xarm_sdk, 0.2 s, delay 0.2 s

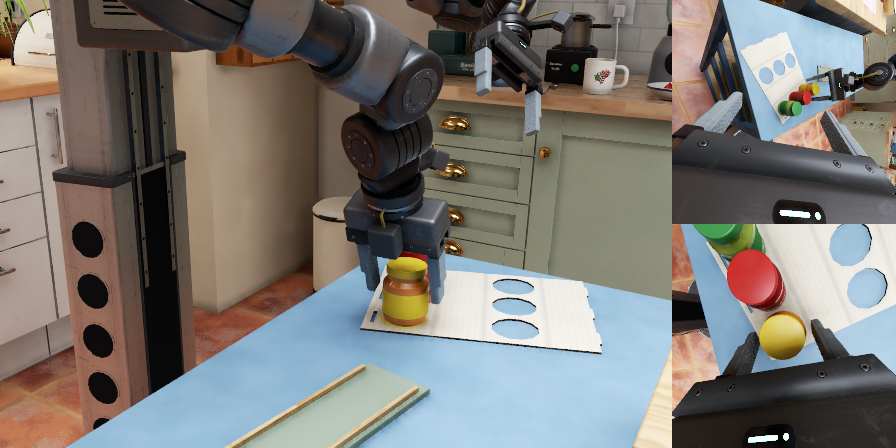R 439 -205 48, 3 34 -94, 100 -10 0, 72. L 503 93 223, 16 -72 -68, -53 -64 55, 110. Base. Camera 655 -999 396, -34 89 -31, 93 36 1
right.set_servo_cartesian([438.5, -205.2, 47.8, -179.8, -19.9, 84.3])
right.set_gripper_position(560)
left.set_servo_cartesian([503.4, 92.9, 222.9, 140.9, -28.8, -18.1])
left.set_gripper_position(850)
base.move(0.0, 0.0, 0.0)

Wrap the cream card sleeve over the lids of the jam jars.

right.set_servo_cartesian([454.6, -201.9, 128.8, -179.9, -20.6, 87.0])
right.set_gripper_position(683)
left.set_servo_cartesian([518.9, 75.6, 191.5, 128.7, -34.2, -11.3])
left.set_gripper_position(422)
base.move(0.1, 0.0, 0.0)
